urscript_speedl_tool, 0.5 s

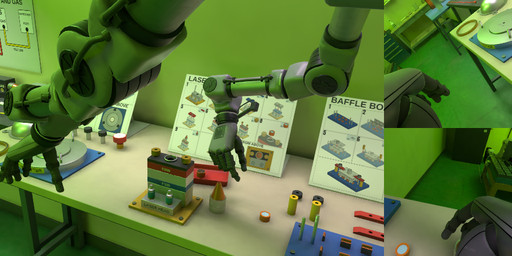R 148 471 853, 41 89 -19, -54 7 -84, 26, tips 15 18 124, 23 75 126, 5 43 74, -11 40 66, -27 38 59. L -330 424 696, 0 100 0, 90 0 -43, 96, tips 15 12 123, 26 -105 124, 5 -106 125, -16 -106 122, -40 -102 103. Base. Camera 578, 1 38 93, 100 -4 0

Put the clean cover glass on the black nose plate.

speedl(in_tool([0.071, 0.066, 0.101, 0.74, -0.11, -1.39]), a=5) # right
rq_move(186) # right
set_thumb([0.000, 0.000, 0.000]) # right
set_index([0.000, 0.000, 0.000]) # right
set_middle([0.000, 0.000, 0.000]) # right
set_ring([0.000, 0.000, 0.000]) # right
set_little([0.000, 0.000, 0.000]) # right
speedl(in_tool([0.000, 0.000, 0.000, 0.00, 0.00, 0.00]), a=5) # left
rq_move(0) # left
set_thumb([0.000, 0.000, 0.000]) # left
set_index([0.000, 0.000, 0.000]) # left
set_middle([0.000, 0.000, 0.000]) # left
set_ring([0.000, 0.000, 0.000]) # left
set_little([0.000, 0.000, 0.000]) # left
set_base([0.000, 0.000, 0.000])
